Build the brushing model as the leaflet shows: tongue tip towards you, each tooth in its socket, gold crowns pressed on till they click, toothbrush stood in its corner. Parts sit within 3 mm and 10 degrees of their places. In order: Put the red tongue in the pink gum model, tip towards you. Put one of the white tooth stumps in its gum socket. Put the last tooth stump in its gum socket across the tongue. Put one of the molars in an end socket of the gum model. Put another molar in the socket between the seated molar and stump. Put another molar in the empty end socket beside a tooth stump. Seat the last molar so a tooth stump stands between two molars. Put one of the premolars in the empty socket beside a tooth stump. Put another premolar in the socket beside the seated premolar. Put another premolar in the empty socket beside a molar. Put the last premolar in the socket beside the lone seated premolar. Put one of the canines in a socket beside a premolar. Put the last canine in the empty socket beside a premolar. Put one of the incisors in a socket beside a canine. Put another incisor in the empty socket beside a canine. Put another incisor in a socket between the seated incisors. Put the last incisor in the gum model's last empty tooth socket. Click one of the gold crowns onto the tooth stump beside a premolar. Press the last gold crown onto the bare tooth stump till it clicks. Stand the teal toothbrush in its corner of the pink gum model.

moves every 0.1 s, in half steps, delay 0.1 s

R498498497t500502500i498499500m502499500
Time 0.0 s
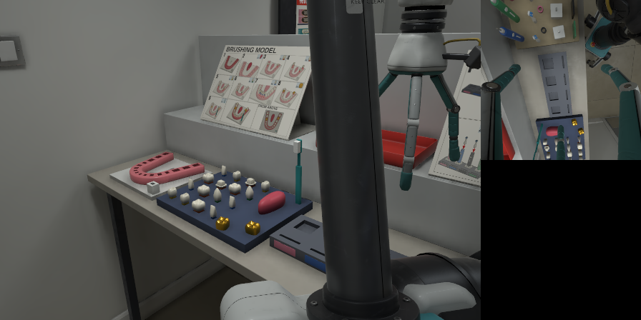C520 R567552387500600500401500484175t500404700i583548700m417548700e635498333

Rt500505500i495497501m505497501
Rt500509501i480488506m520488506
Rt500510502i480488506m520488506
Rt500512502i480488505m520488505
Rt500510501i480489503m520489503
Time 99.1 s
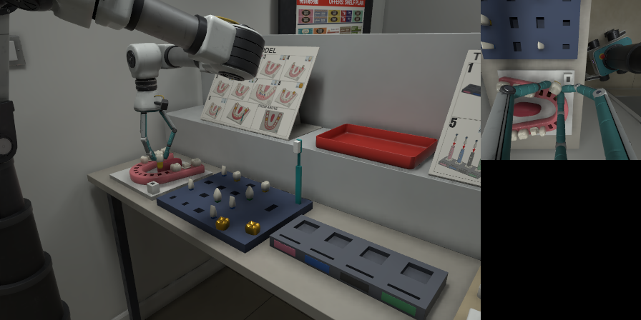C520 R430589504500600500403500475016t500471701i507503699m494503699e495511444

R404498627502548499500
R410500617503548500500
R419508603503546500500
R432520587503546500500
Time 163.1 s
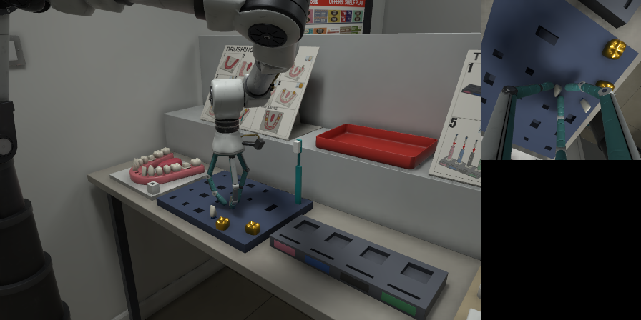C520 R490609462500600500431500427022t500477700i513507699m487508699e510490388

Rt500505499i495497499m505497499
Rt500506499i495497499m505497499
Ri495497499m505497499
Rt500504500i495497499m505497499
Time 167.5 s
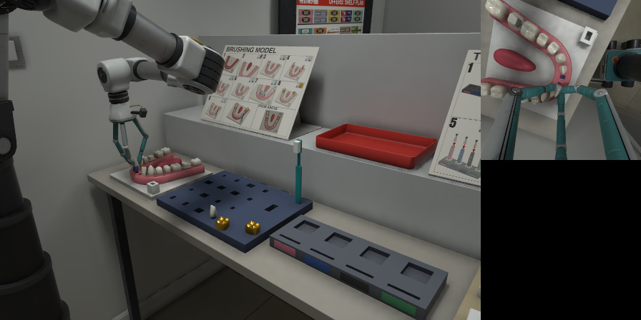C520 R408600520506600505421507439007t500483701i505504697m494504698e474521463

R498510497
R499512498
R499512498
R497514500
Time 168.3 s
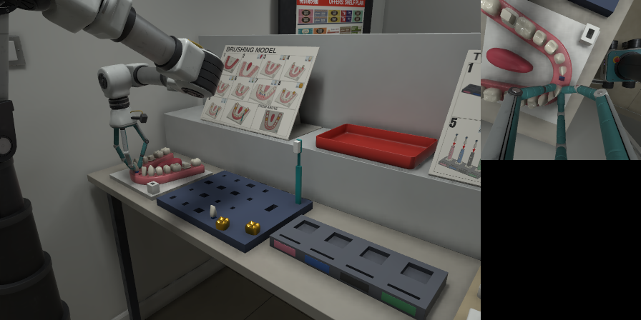C520 R408604520506600504421507439007t500483701i505504697m494504698e474523462

R497508500
hold
hold
hold
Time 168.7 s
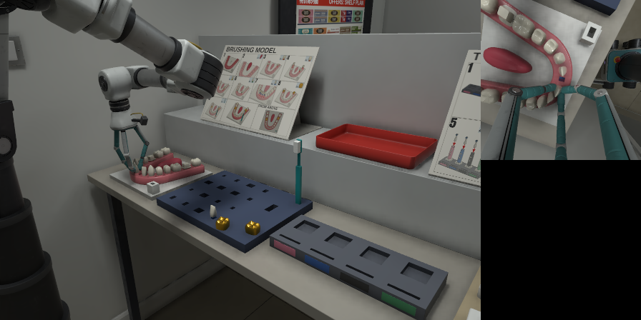C520 R408606520506600505421507439007t500483701i505504697m494504698e473523462

Rt500498499i503501499m497501499
hold
Rt500498499
Rt500497499i503502499m497502499
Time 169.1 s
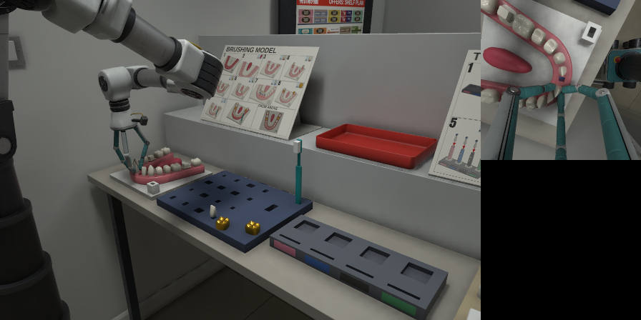C520 R408606520506600505421507439012t500481700i507505696m492505697e473523462

Rt500495500i504503500m496503500
Ri506504502m494504502
Rt500496500i504502502m496502502
hold
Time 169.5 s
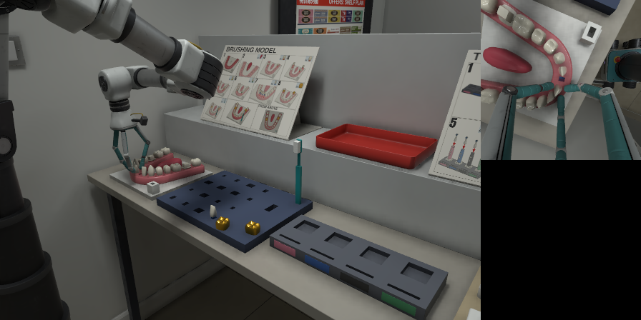C520 R408606520506600505421507439023t500477700i513508697m487508698e473523462

Rt500499500i502500502m498500502
hold
Ri501501501
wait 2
R499484498
R499468498
R503444493
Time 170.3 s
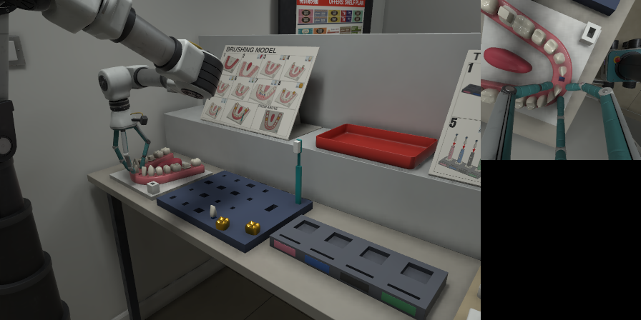C520 R408605520506600504421507439027t500475700i515509699m484509700e473523462

R511430485
R538434457498496501500
R567450429
R593472403497494502500
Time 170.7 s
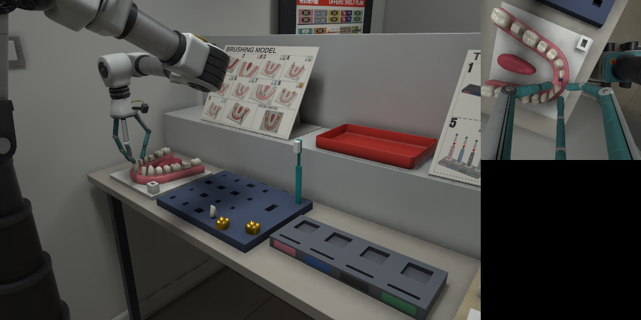C520 R412595516505600505422507438027t500475700i515509699m484509700e478519461

R605486389497494502500e601462384
R612494382496494501500
R612496379496494501500
R612496379496494501500
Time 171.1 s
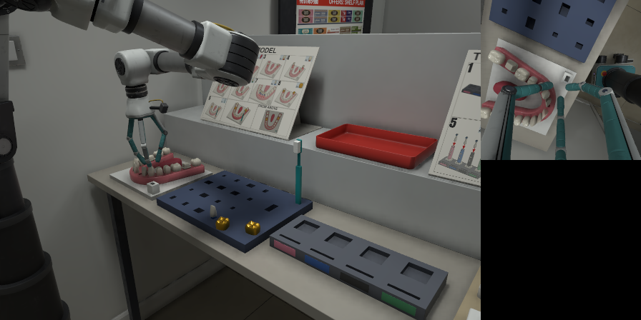C520 R430592498504600504424505436027t500475700i515509699m484509700e494513443

R612496379497492502500
R612496382497492502500
R613498381497494502500
R612498382497494502500
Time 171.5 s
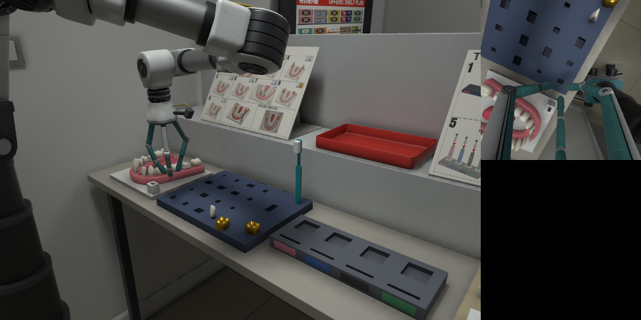C520 R449592478503600502426504433027t500475700i515509699m484509700e507504417

R612498382497494502500
R609500384498494501500
R600508393498494501500
R578532416498494501500
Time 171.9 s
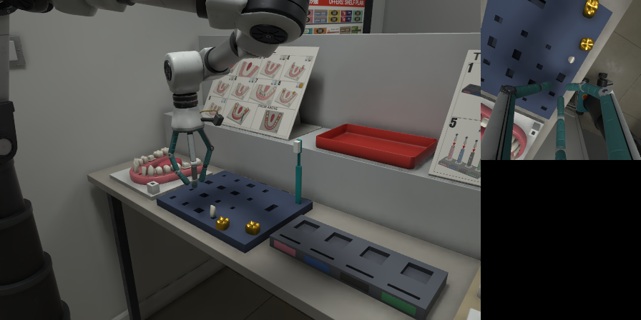C520 R468593459501600501429502430027t500475700i515509699m484509700e511489391

R555558443498494501500
R528570470
R511570485
R501556494
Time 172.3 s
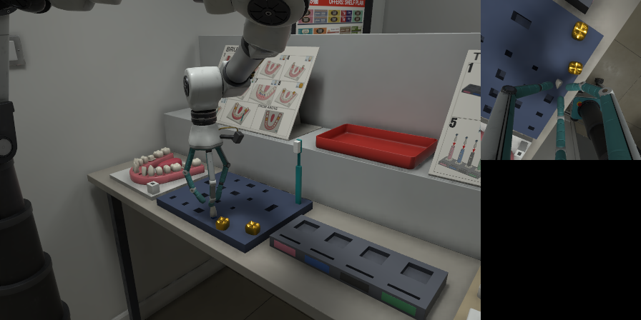C520 R478602450500600500431500428027t500475700i515509699m484509700e510482381

R498540497
hold
hold
R497500500
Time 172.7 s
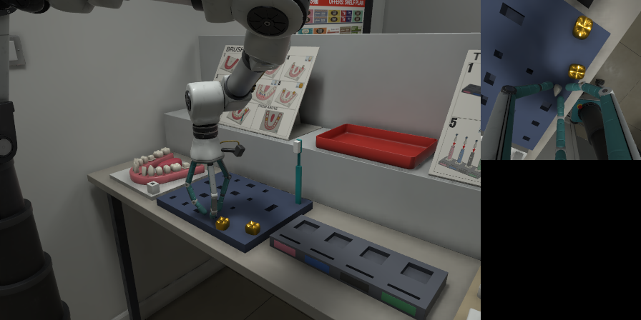C520 R478609449500600500431500428027t500475700i515509699m484509700e510486383

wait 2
Rt500503501i495497499m507497498
R497498500
Rt500504500i495497499m506497498
Rt500505500i495497499m505497499
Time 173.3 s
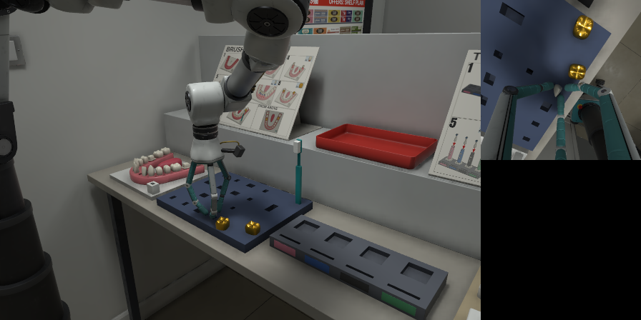C520 R478609449500600500431501428020t500477701i512507699m489506699e510486383

Rt500506499i495497499m505497499
Rt500505499i495497499
Rt500506499i495497499m505497499
Rt500506499i495496498m505496498
